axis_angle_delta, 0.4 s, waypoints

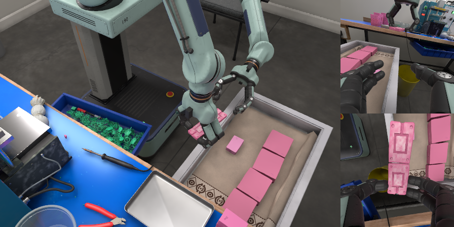R 617 -373 776, 1 0 -100, 97 -23 1, 38, tips 0 -30 158, 15 30 160, -15 30 159. L 619 -130 703, -2 -97 -26, -97 -4 23, 68, tips 0 46 177, 15 -44 178, -15 -44 178. Camera 839 -847 1495, -36 53 -77, 83 56 0

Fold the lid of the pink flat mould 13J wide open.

right position: 0.4 -6.8 4.6; rotation: 0.01 0.02 -1.00 19.1; gripper: 2.3; thumb: 0.0 1.3 -0.6; index: 0.0 -1.2 -0.5; middle: 0.0 -1.1 -0.4
left position: 0.1 2.5 0.1; rotation: -0.27 0.16 -0.95 0.4; thumb: 0.0 0.0 0.0; index: 0.0 -0.1 0.1; middle: 0.0 0.0 0.0
